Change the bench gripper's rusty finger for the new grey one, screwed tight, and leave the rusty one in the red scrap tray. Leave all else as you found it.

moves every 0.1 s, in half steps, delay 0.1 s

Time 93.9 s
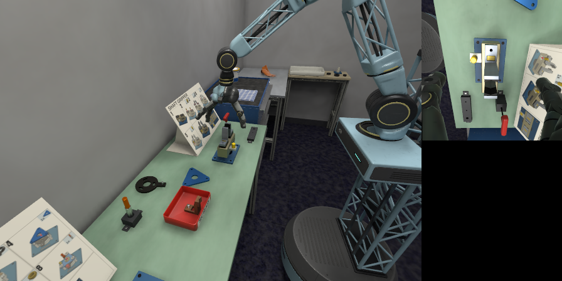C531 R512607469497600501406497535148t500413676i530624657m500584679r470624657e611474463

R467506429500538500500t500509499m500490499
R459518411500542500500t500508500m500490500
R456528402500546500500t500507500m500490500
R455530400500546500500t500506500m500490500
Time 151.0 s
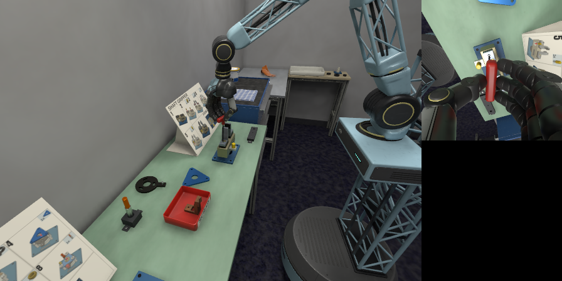C531 R509596461500600509434493575012t500481676i530516677m500516677r470516678e611472450

R496500502500594500500
R497500503500594500500
R499500503502596499500
R501500502502596499500
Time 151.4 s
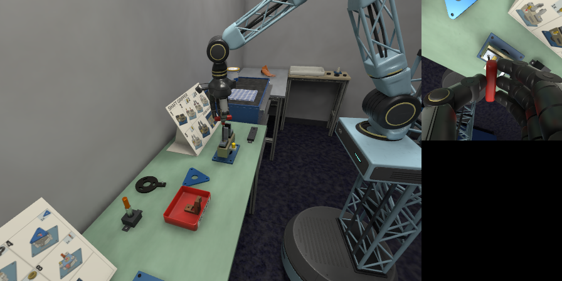C531 R509596462506600507497493600012t500481676i530516677m500516677r470516678e607474446

R499500503500598500500
R500500504500598500500e489508494
R502500506500600500500
R502500504500600500500
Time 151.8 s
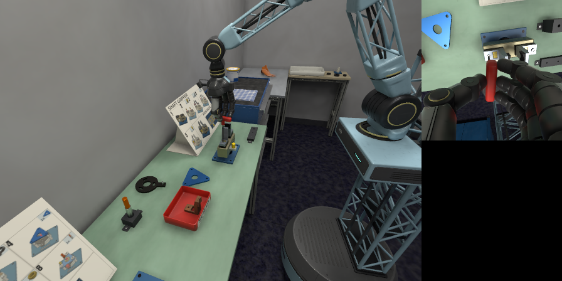C531 R509596462509600502563493577012t500481676i530516677m500516677r470516678e604475443

R503500501500600500500
R503500501500600500500
R503500503500590500500
R503500503500572500500
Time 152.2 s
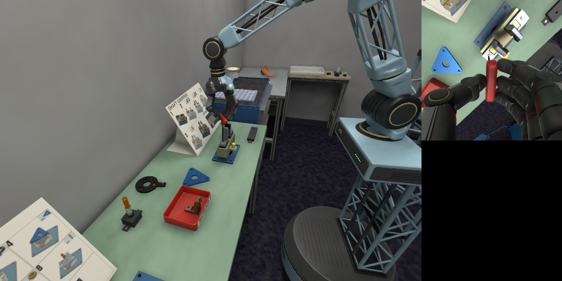C531 R510596463508600496598493519012t500481676i530516677m500516677r470516678e604475440

R501500502500546500500
R500500500500522500500
hold
hold
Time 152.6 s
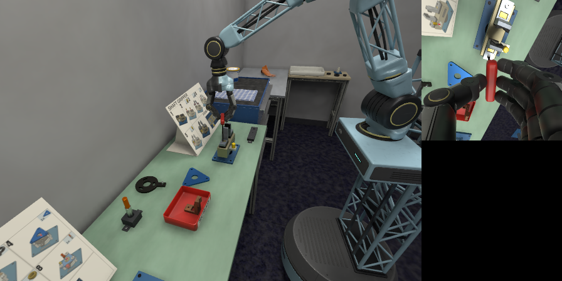C531 R510597463507600494600493497012t500481676i530516678m500516677r470516678e604475439

hold
R500490500500490500500
R500482500500480500500
R500484500500466500500
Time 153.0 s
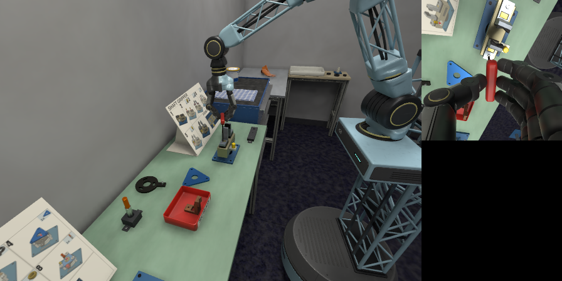C531 R510595463507600494600493501012t500481676i530516678m500516677r470516678e604475439

R499494498500450500500
R497500499499430498500
R497500499499412498500
R499500498500404500500
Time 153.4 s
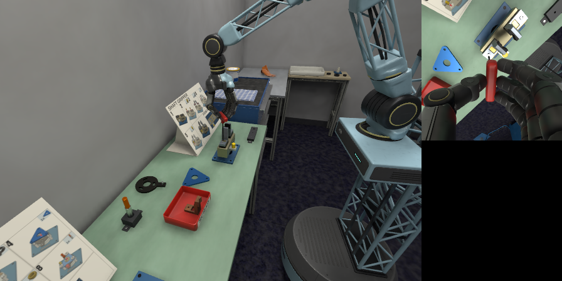C531 R509594462510600498587493549012t500481676i530516678m500516677r470516678e605475441

R500500496500402500500
R500498496500402500500
R499498498500402500500
R502500499500402500500
